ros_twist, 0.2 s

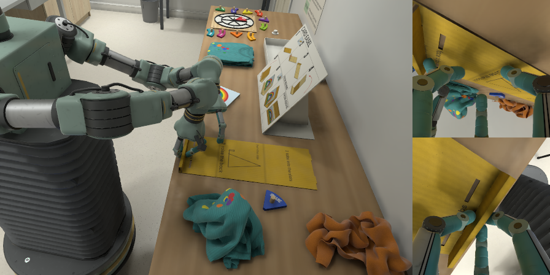R 514 17 21, -20 -1 -98, -98 -5 20, 13, tips 0 -18 146, 10 7 148, -12 7 147. L 608 82 38, 22 -64 -74, 47 73 -50, 53, tips 0 40 147, 31 -17 147, -24 -13 146. Base. Camera 654 -645 693, -8 74 -67, 98 16 7

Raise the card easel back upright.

right_twist: {linear: {x: 0.000, y: 0.000, z: 0.000}, angular: {x: 0.00, y: 0.00, z: 0.00}}
right_gripper: {position: 0.000}
right_thumb: {thumb_x: 0.000, thumb_y: 0.000, thumb_z: 0.000}
right_index: {index_x: -0.007, index_y: -0.004, index_z: 0.000}
right_middle: {middle_x: 0.009, middle_y: -0.004, middle_z: -0.001}
left_twist: {linear: {x: 0.022, y: 0.126, z: 0.042}, angular: {x: -0.59, y: 0.66, z: 0.93}}
left_gripper: {position: 0.049}
left_thumb: {thumb_x: 0.000, thumb_y: -0.020, thumb_z: 0.005}
left_index: {index_x: -0.016, index_y: 0.001, index_z: 0.001}
left_middle: {middle_x: 0.000, middle_y: 0.000, middle_z: 0.000}
cmd_vel: {linear: {x: 0.000, y: 0.000}, angular: {z: 0.00}}
